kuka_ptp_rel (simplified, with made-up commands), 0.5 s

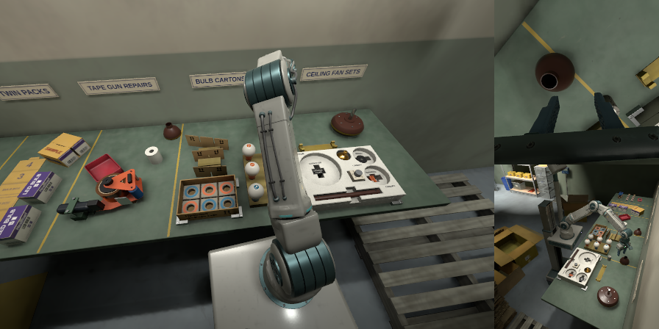R joints -4 48 -33 73 26 67 14, 661 -151 117, 0 0 -100, -70 -72 0, 50. Torso joints 514. Base. Camera -3 133 669, 60 -13 -79, -22 -98 0

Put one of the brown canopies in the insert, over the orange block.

PTP_REL {A1 1.32, A2 6.33, A3 1.89, A4 -10.19, A5 0.63, A6 3.00, A7 2.53}
